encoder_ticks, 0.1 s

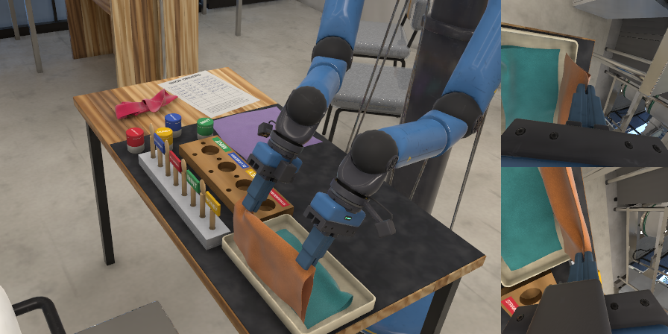R joints -29 31 70 -20 -78 -48, 656 24 142, 49 -10 -87, 85 -19 50, 2. L joints 1 25 79 7 -74 -104, 695 204 143, 50 -10 -86, 84 -18 51, 2. Torso joints 666. Base. Camera 1265 598 790, -60 -58 -56, -72 69 6
1714,2398,2842,1826,1160,1500,2,2063,2335,2945,2127,1201,868,2,666,0,0,2048

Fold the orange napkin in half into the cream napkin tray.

1711,2391,2836,1823,1172,1507,5,2064,2330,2937,2128,1211,865,4,666,0,0,2048
